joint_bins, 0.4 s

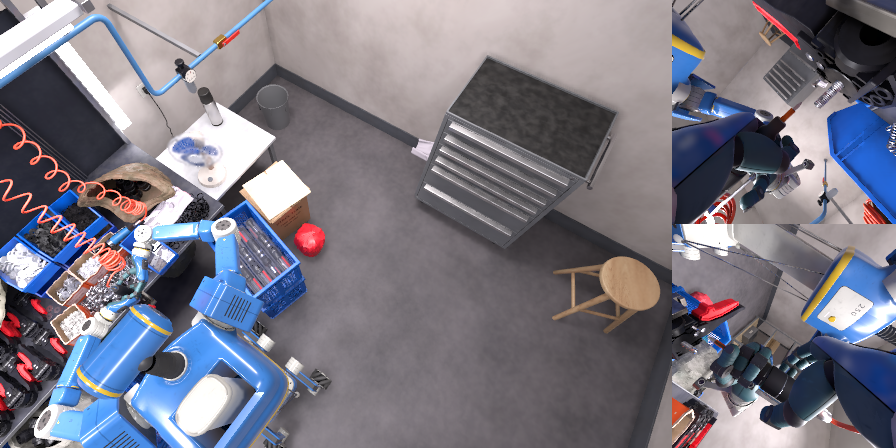R joints 50 49 -52 86 -32 75 9, 516 -21 203, 20 96 -22, -98 20 0, 55, tips 15 12 124, 21 82 125, 4 82 126. L joints 47 43 -66 90 -7 40 -25, 550 -61 150, 59 -80 4, 81 59 -2, 0, tips 36 -64 102, 20 -36 70, 6 -34 70. Torso joints 560. Base. Camera -360 -236 1559, 25 -33 -91, -81 -59 -1

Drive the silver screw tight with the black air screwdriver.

128 128 128 128 128 128 128 148 128 128 128 128 128 128 128 128 128 128 128 128 128 128 128 128 0 128 128 128 128 128 128 128 128 128 128 128 128 128
